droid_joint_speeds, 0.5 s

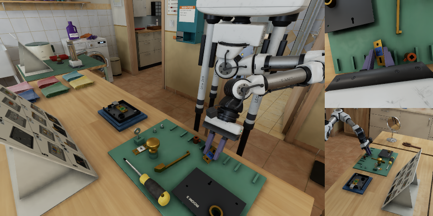R joints -89 103 91 139 105 59 -48, 646 86 24, 48 -7 -87, -17 -99 -2, 26. Torso joints 599. Base. Camera 1050 165 435, -70 -48 -52, -56 83 -1

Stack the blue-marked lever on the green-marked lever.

[0.14, -0.01, 0.01, -0.14, -0.03, 0.01, 0.01, 0.82, 0.000, 0.000, 0.000, 0.000]
